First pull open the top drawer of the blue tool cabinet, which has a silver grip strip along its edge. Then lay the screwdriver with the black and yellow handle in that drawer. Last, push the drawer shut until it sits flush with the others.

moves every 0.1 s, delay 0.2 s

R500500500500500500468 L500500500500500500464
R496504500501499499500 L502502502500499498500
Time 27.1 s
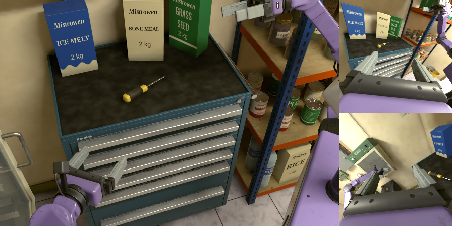C547 R543634464405512472479541589094e652689474 L465682381533517593594494468094e508653276

R489510500503498498500 L505506506500498495500
R480518500505497496500 L509512513500496490500
R473524501507496495500 L513517520501494485500
R469528502508495494500 L517522526501493481500
R468530502509495494500 L519525528501492479500
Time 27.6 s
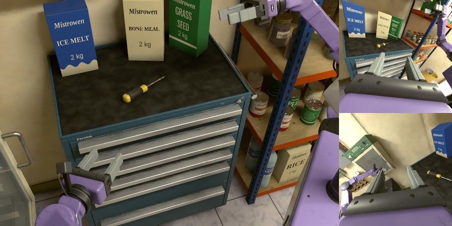C547 R539637464406515470478538590062e651688475 L467684383531515594595488470058e508653276

R468530501509495494500 L520526529501491478500
R468530501509495494500 L520526529501491478500
R468530501509495494500 L520526529501491478500
R468530502509495494500 L519526529501491477500
R468530503509495494500 L519527529500491477500
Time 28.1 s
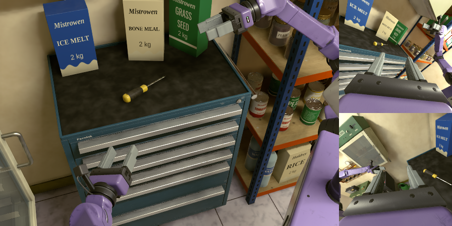C547 R525650465410528466474529592062e645682476 L475694396522504597589459481058e505657278

R469530504509494494500 L519527528500491477500
R469531505509494494500 L519527528501491478500e487523515
R470531506509495494500 L519527528501491478500
R470531507509495494500 L519527529501491478500
R471531509509495494500 L519527529501491478500
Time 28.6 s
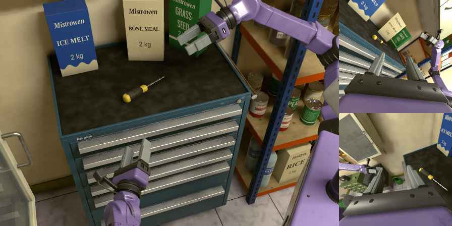C547 R511663466416540463468518593062e635676478 L482706408509497600572431491058e499666282

R472531510509495494500 L519527528501491478500
R472531511509495494500 L519528528501491478500
R473531512509495494500 L519528528501491478500
R473532513509495493500 L519528528501491477500
R474532515510495493500 L518529529500491477500e497525535
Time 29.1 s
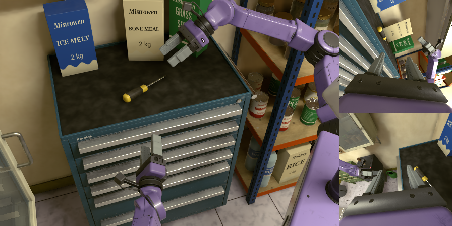C547 R499677470424553463461509592062e622671478 L491718421495494600547412497058e494678292

R475532516510495494500 L518529529500491477500e500525538
R476531517510495494500 L518532530500491478500
R477532518509495494500 L518535533501491478500
R477531519509495494500 L512538538501492482500
R477532519509494494500 L503540543501494487500
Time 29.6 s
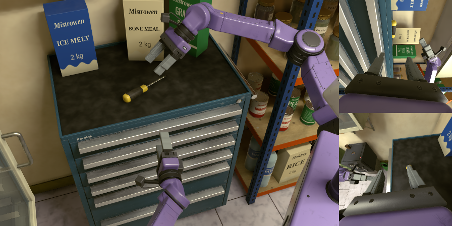C547 R488691476432565465455500589062e607669476 L498731434481497598515401500058e492689307

R477532520509494494500 L496533544500497493500
R477532520510495494500 L492521542
R478529519509496494500 L491509535
R481525516508496495500 L492502528
R487516511506497496500 L494500519
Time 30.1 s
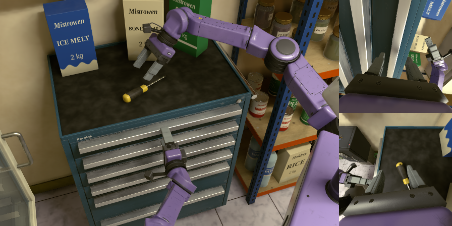C547 R478704484441575469447493584062e589672470 L499744452474500597499400500058e498704325

hold
R498502502
hold
hold
R500501500 L500500500500500500460
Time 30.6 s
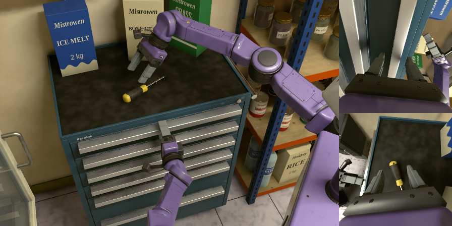C547 R473710488446579472443490582062e575676462 L497745458474500597500400500058e501705332

R499509500 L500500500500500500460
R498518499 L500501500500500500460
R498531498 L500500500500500500472
R497538497 L500499499
R497538498 L502499494
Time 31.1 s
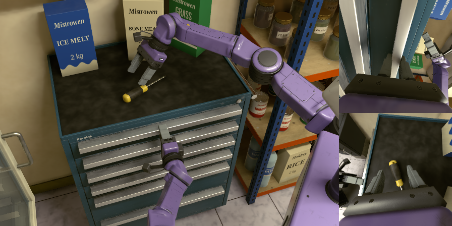C547 R473714488446579472444490582062e576677462 L497745458474500597500400500023e501705332

R498532498 L504498488
R498525498 L508499477e491493483
R499518497 L512499465
R500510496 L516499451
L519499443
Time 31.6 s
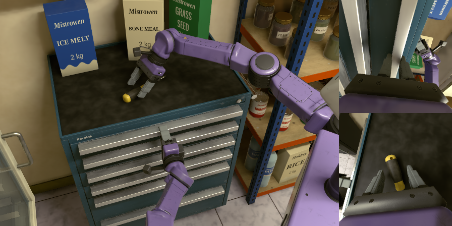C547 R471729488446579472444491582062e577683464 L498745456474500597500400500023e500705330

R501499497500501500500 L519499441
L519499442
L519499442
R500499499 L520499440500500500500
L520499439e497497455
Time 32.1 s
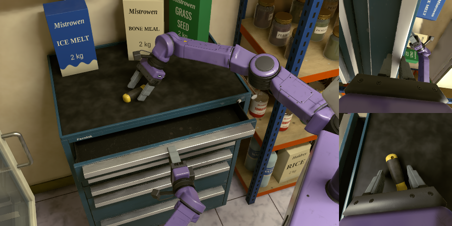C547 R471731487446579472444491582062e577684465 L506745432474500597500400500023e494703312

L520499439e499495454
R501499499 L520499440
L519499441
L518498445
L516498451
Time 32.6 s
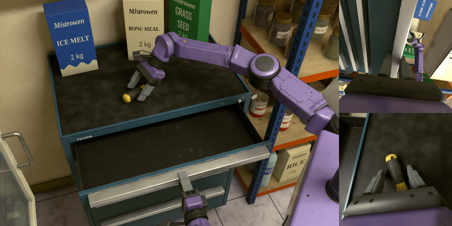C547 R471731487446579472444491582062e576684465 L515745406474500597500400500023e493702292

L512498462
L509498473
L505498485
hold
hold
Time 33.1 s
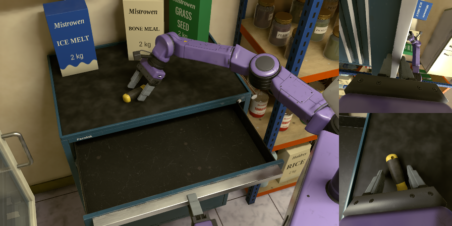C547 R471730487446579472444490582062e577684465 L521745388475500597500400500023e497701275

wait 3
R501498499
hold
hold
R501499499
hold
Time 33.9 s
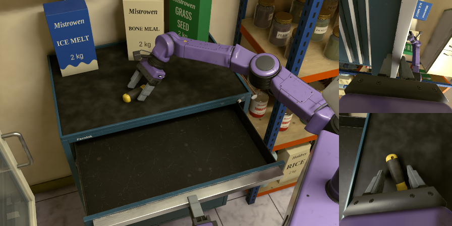C547 R471730487446579472444491583062e577684465 L521745388474500597500400500023e497701274

hold
R501499499500500501460
R501499499500500501460
R501499499500500500460
R501499499500500500490
R500498499500500500490
R501491499500500500490
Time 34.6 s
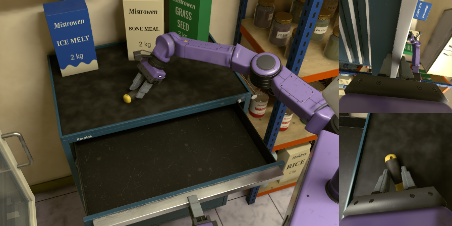C547 R472730487445579472444490583034e578684465 L521745388474500597500400500023e497701274

R501481498
R502468493
R503460484501501500500
R505464469500503500500
R507474455500505500500
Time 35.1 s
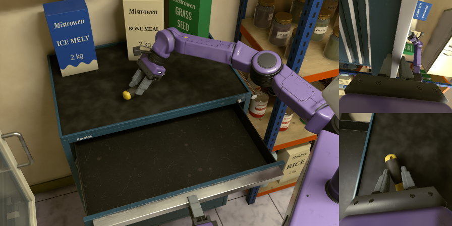C547 R472724486445579472444490583033e578682465 L521745388474500597500400500023e497701274

R509486444500506500500
R510493438500507500500
R511497436500507500500e521478503
R511500435499507500500
R511502436499506500500
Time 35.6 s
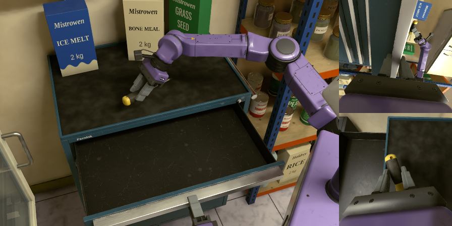C547 R475715466443579478452490587033e589672470 L521745388474500597500400500023e497701274

R510506437499506500500
R509516441500506500500
R508528447500506499500
R507542459500505499500
R505552471
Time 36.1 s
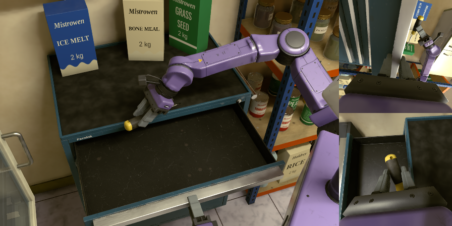C547 R479718439441579483460490591033e593663468 L521745388474500597500400500023e497701274

R504557483500502500500
R503556492
R502546497e486513498
R501534499e489510498
R501519500e493505498
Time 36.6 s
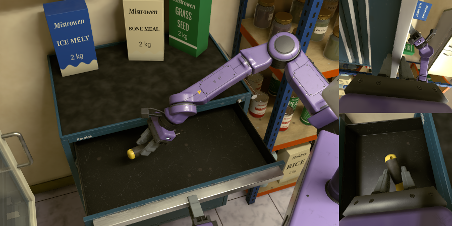C547 R481741429441579486464490593033e587665466 L521745388474500597500400500023e497701274

R501508500500500500500
hold
hold
hold
R501505499
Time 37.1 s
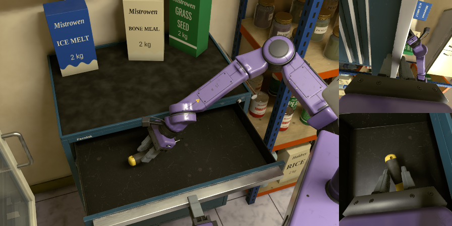C547 R481748430441579485464490593033e584668465 L521745388474500597500400500023e497701274

R501512499
R501518499
R501518500
R501516499
R501514499
hold
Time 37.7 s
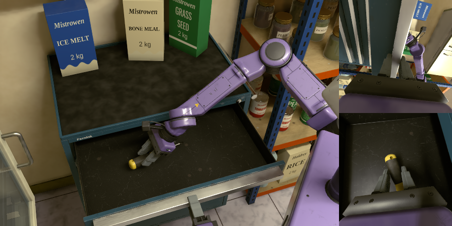C547 R481754430441579485464490593033e582670465 L521745388474500597500400500023e497701274

hold
R501500500
hold
hold
R501500500500500500525
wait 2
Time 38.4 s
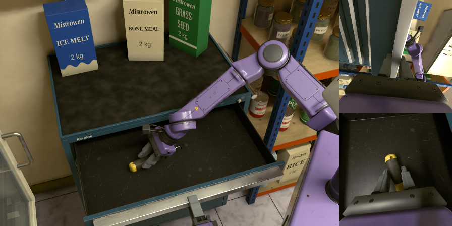C547 R481757429441579485464490593033e581671465 L521745388474500597500400500023e497701274

hold
R501495499
R503487500
R505473500
R508459501
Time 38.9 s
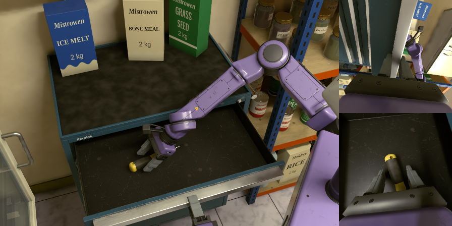C547 R481756429441579485464490593058e581671465 L521745388474500597500400500023e497701274

R511447500 L500498502
R514441501 L498498508
R517439499 L494498518
R519438499 L490498531e492500529
R520441499 L486498543
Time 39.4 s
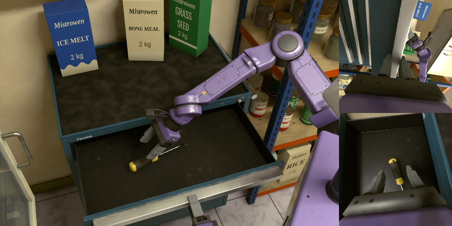C547 R485737430440579485464490593058e589664467 L521745388474500597500400500023e497701274

R520443498 L483499552
R519451498 L481499557
R516460497 L481499559
R511475499 L481499559
R505487499 L481499559
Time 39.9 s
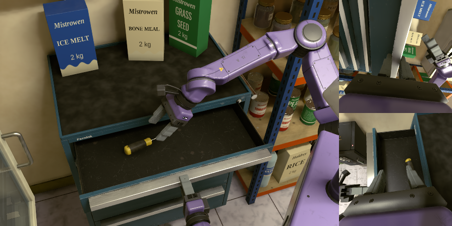C547 R493713429440579485464490593058e602656468 L514745408474500597500400500023e493702290

L480499560e504499548
L480499560e507499549
L481499559e509498547
Re500497498 L481499557
L483499551
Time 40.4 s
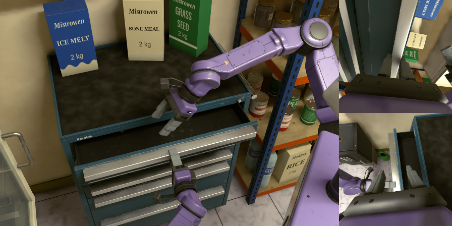C547 R495708429441579485464490593058e605654468 L505745434474499597500400499023e494703311

L486499543
L489499532
L492499523
L494499517
L495499515
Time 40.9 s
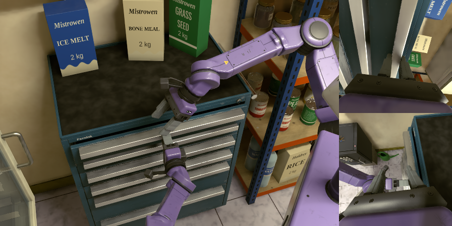C547 R495708429441579485464490593058e605654467 L498745454474499597500400499023e499705327

L496499511
hold
R501499499
hold
hold
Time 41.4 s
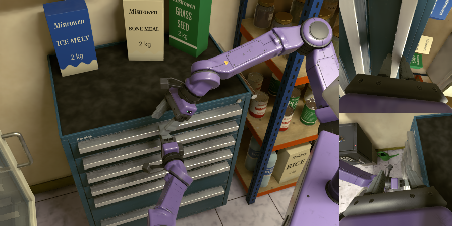C547 R495708429441579485464490593058e605654467 L497745458474500597500400500023e501705332

hold
hold
R500500500
R500501501
hold
hold
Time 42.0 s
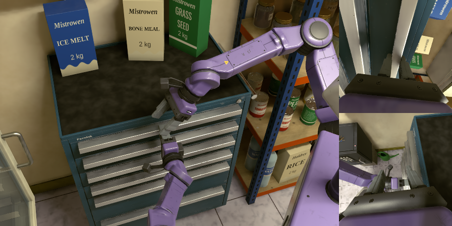C547 R495708429441579485464490593058e605654467 L497745458474500597500400500023e501705332

hold
L499498501500499500539
hold
hold
L500502500
L500502499
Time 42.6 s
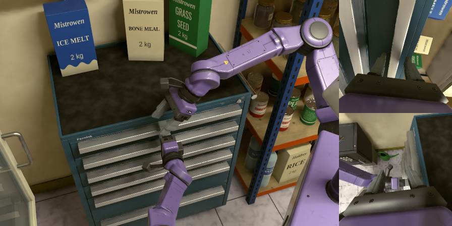C547 R495709429441579485464490593058e605654468 L497744459474499596500400499062e501705332

L501501495
L503500488
L506500478
L508500468
L511500457
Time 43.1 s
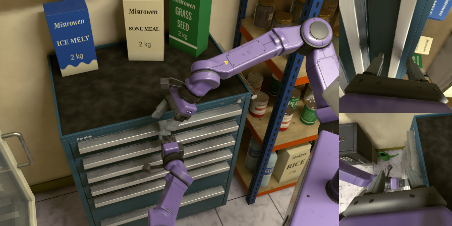C547 R495709429441579485464490593058e605654468 L497745458473500596500400500062e501705331

L513500449e485494461
L514500446500501500500
L513500449
L510500459
L508500470
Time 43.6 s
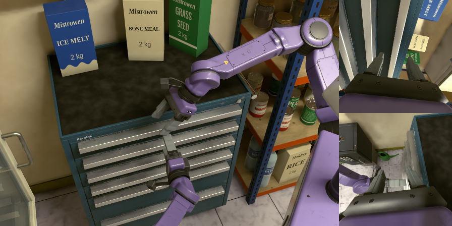C547 R495709429441579485464490593058e605654468 L502745440473500596500400500062e495703317

L505500484
L502500493
hold
hold
hold
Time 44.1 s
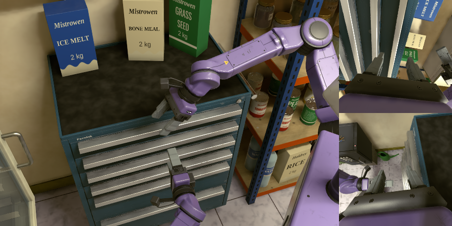C547 R495709429441579485464490593058e605654468 L505745428474500597500400500062e493702307

hold
hold
hold
hold
hold
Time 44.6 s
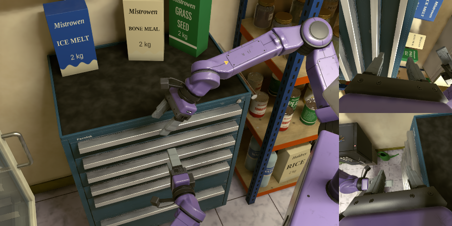C547 R495709429441579485464490593058e605654468 L505745428474500597500400500062e493702307

hold
hold
hold
hold
hold
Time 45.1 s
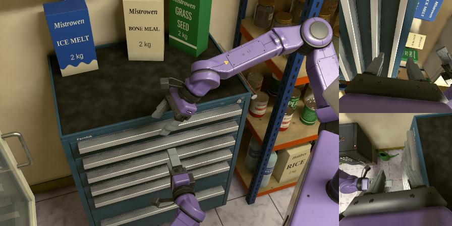C547 R495709429441579485464490593058e605654468 L505745428474500597500400500062e493702307

done
